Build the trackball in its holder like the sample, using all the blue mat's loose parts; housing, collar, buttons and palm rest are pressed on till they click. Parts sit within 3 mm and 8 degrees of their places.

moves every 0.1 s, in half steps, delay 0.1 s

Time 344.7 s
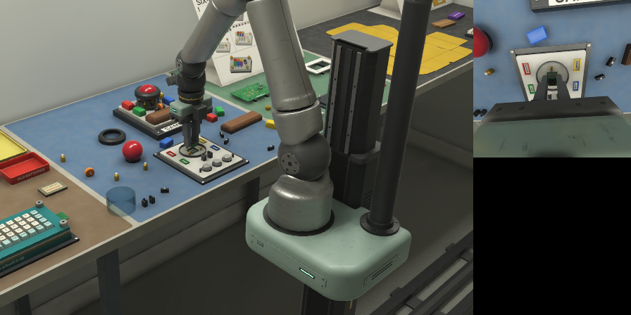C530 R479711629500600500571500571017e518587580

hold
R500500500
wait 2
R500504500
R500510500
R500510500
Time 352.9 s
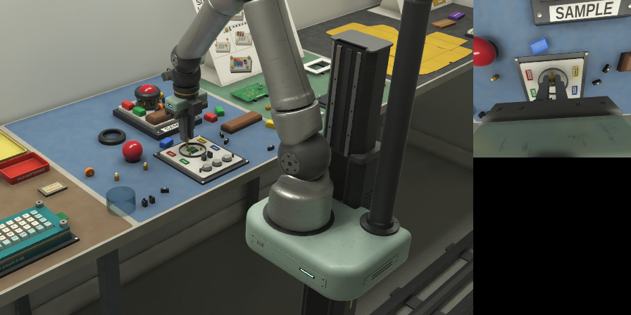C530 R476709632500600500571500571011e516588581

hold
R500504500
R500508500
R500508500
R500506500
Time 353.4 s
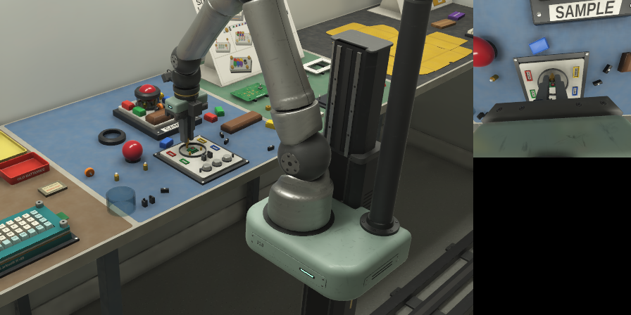C530 R476710632500600500571500571011e516588582

R500506500
R500506500
R500508500
R499510502
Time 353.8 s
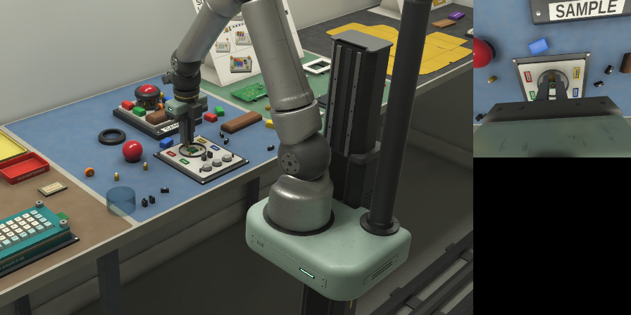C530 R476712632500600500571500571011e515588582

R499510502
R498508500
R500506500
R500502500
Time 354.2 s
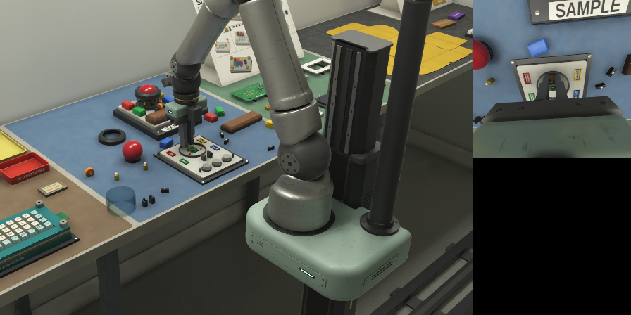C530 R476714632500600500571500571011e514589583

hold
hold
R500502500500500500510
hold
hold
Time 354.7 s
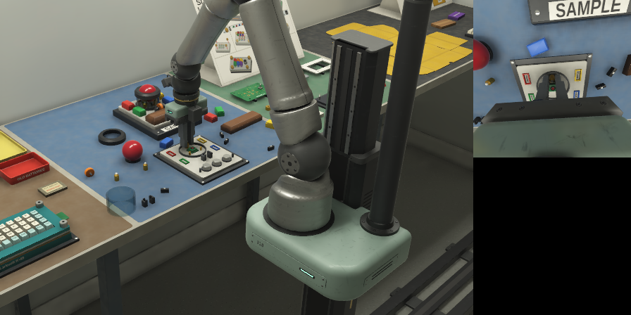C530 R476714632500600500571500571022e514589583

hold
R500496500
R500488500
R500480500
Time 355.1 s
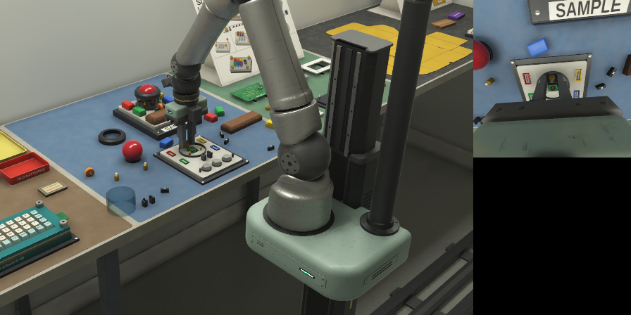C530 R476713632500600500571500571021e514589583

R500474500
R495474495
R487478487
R471488472
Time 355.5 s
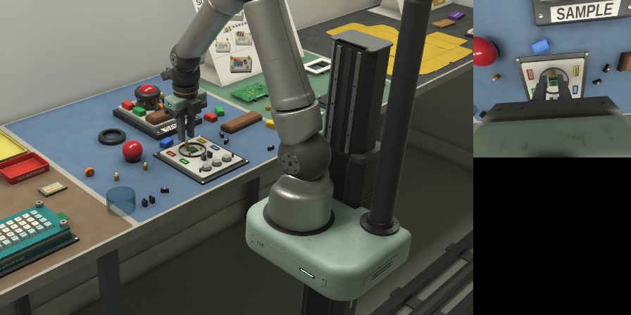C530 R475708632500600500571500570021e516587581

R451498452
R435504435
R427508429e478504485
R430508431
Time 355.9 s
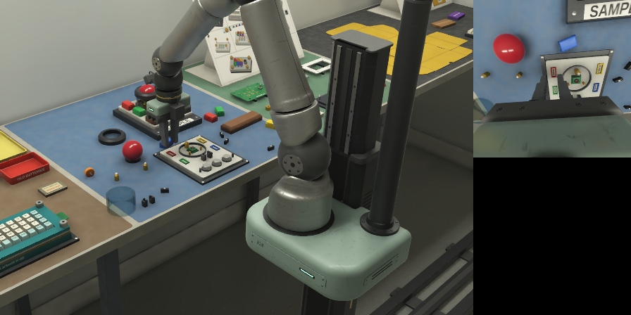C530 R464708620500600500571500571021e514587577

R437508437
R454508454
R475506475
R489504490
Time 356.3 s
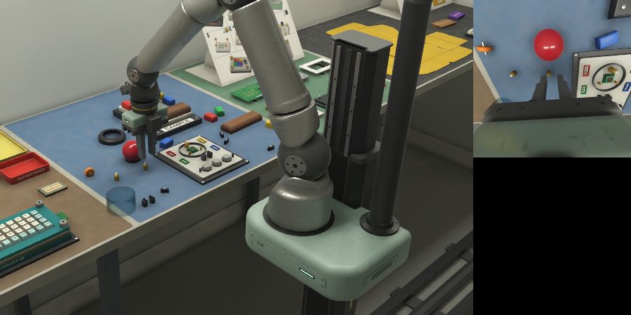C530 R452709608500600500571500571021e508589574

R495502497
hold
hold
R502510500500502500504
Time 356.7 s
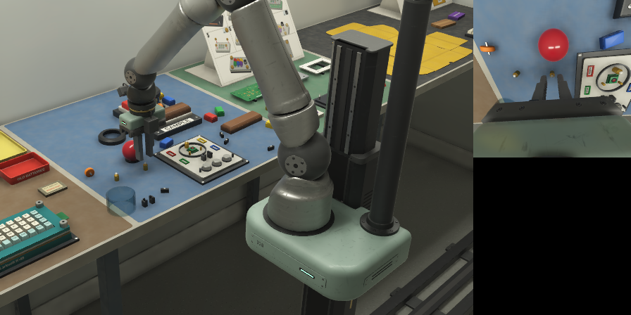C530 R451710608500600500571500571021e507589573

R501520498
R500524498
R500524500
R502520500
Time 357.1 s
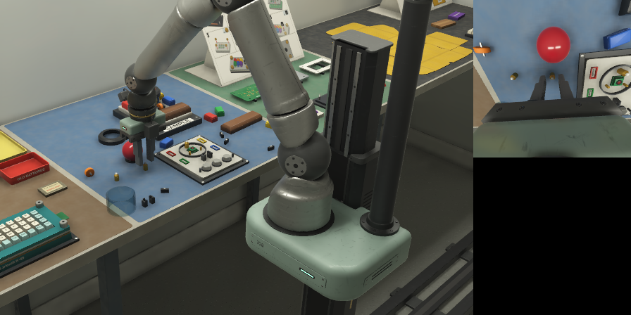C530 R451714607500600500571500570025e505590574

R500512500
hold
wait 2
R500500500500500500483
hold
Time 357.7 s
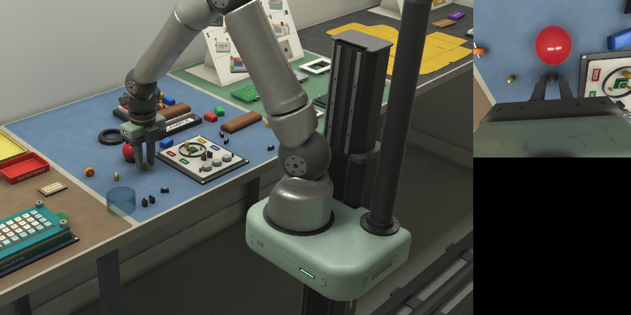C530 R451716607500600500571500570025e503591575

hold
hold
R502496500
R502490501
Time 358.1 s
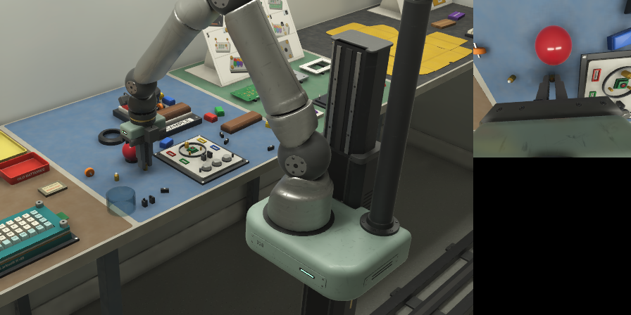C530 R451716607500600500571500570011e503591575

R512480505
R524470513
R543468525
R560472535
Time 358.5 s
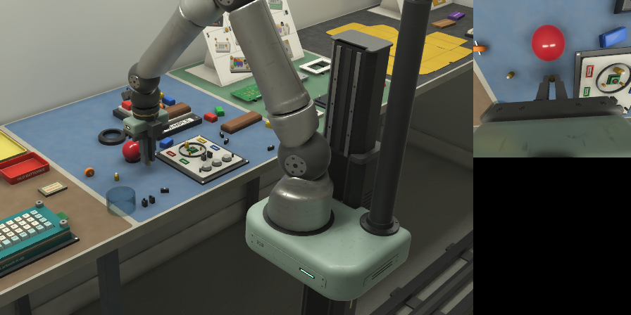C530 R454712609500600500571500570011e507589574

R574480542
R579490545
R571500540
R559506531
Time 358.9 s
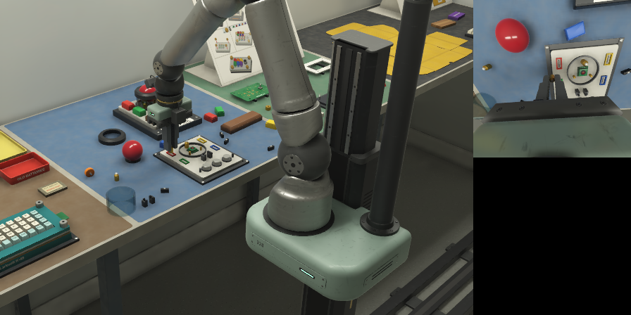C530 R469707617500600500571500570011e517585574

R540506521
R522504513
R508502506
R502502501
